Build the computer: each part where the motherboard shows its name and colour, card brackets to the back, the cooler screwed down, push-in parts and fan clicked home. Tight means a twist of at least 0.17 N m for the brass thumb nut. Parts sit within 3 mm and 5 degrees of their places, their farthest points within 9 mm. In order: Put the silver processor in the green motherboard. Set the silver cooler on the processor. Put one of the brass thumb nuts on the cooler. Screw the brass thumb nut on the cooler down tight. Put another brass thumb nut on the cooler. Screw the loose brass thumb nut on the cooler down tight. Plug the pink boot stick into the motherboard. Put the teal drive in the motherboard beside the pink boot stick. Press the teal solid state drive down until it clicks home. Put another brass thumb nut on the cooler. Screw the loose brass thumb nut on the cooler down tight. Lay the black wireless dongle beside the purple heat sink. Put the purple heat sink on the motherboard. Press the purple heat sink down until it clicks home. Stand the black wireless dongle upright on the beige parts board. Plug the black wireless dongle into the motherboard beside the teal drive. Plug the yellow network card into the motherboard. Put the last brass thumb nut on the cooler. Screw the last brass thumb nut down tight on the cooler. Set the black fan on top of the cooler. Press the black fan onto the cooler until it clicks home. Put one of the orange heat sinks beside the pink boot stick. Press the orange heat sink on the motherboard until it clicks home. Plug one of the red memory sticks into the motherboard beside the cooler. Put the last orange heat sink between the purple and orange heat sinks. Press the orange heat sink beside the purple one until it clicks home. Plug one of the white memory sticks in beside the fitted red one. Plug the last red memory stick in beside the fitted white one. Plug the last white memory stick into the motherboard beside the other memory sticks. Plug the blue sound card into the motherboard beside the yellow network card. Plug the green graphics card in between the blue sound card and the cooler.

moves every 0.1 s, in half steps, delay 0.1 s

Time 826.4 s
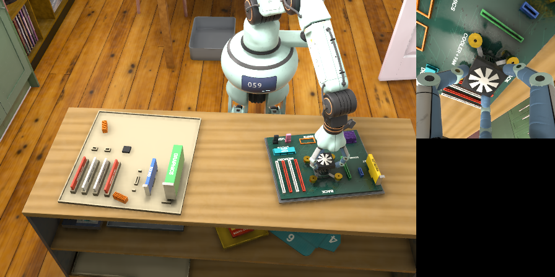C547 R583769472500600498509498400063t500462646i535520646m465520646e562663545

hold
Rt500502499i495498499m504498499
Rt500499500i499500500m500499500
Rt500498500i502501500m498501500
Rt500496500i504502500m497502500
Rt500494500i505503500m496503500
Rm496503500
Ri502501500m498501500
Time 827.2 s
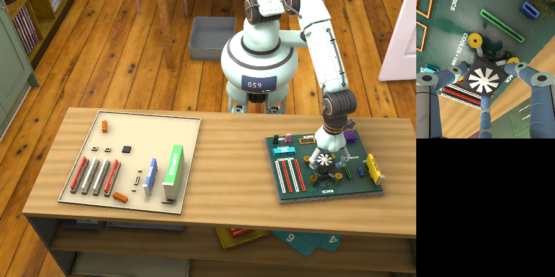C547 R583769472500600498509498400071t500458646i538522646m462522646e562663545

hold
Rt500499501
R500496500
R500490500
R500484500
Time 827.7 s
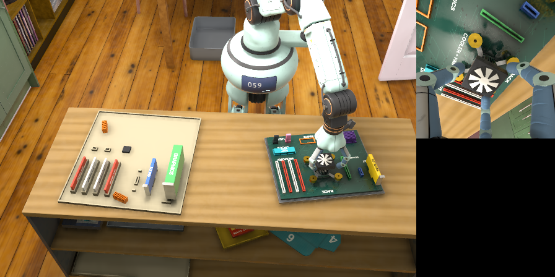C547 R583769472500600498509498400076t500454647i540523646m460523646e562663545

R500482500
R500482500
R500484500
hold
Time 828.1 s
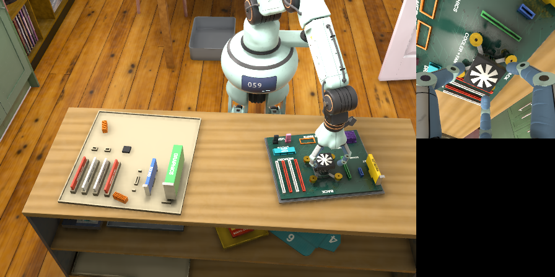C547 R583766472500600498509498400076t500454647i540523646m460523646e562661546

hold
hold
hold
Rt500506500i495497500m505497500
Rt500512500i490494500m510494500
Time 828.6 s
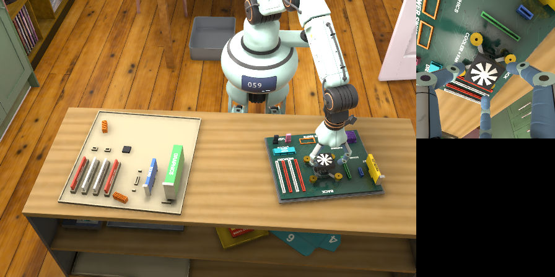C547 R583765472500600498509498400076t500454647i540523646m460523646e562661547

Rt500512500i490494500m510494500
Rt500513500i490494500m510494500
Rt500513500i489494500m510494500
Rt500513500i490494500m510494500
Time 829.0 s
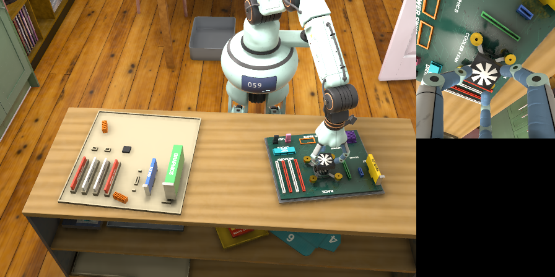C547 R583765472500600498509498400050t500469647i529517647m471517647e562661547

Rt500506500i489494500m510494500
Rt500506500i495497500m505498500
Ri495497500m505498500
Rt500505498i496498498m505498498
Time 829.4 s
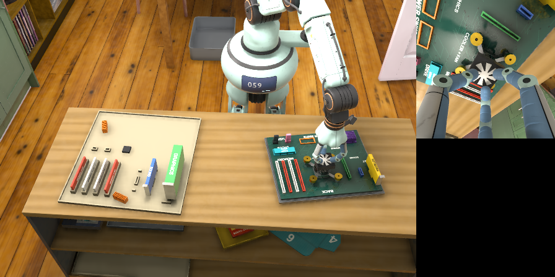C547 R583765472500600498509498400028t500479647i519511647m481511647e562661547

R500502500t500512495i485492493m515491493
Rt500500499i499499500m501499500
R500504500t500497502
R500504500500502500500t500494503
